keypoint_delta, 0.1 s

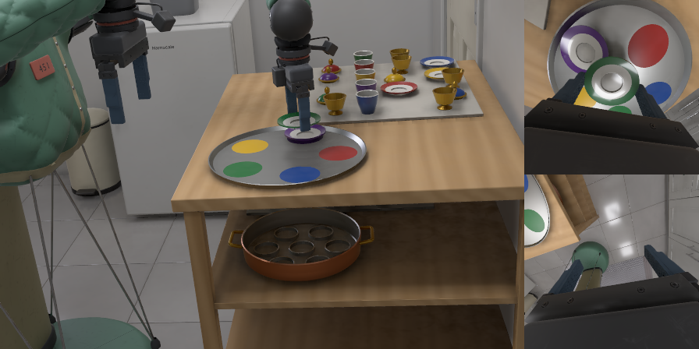R -242 352 1138, 0 100 0, -20 0 -98, 110. L 28 521 1479, 0 100 1, 22 1 -98, 88. Base. Camera 594, -4 40 92, 100 9 0

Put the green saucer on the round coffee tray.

R500500500 L460506470498499509503500491 B500500500
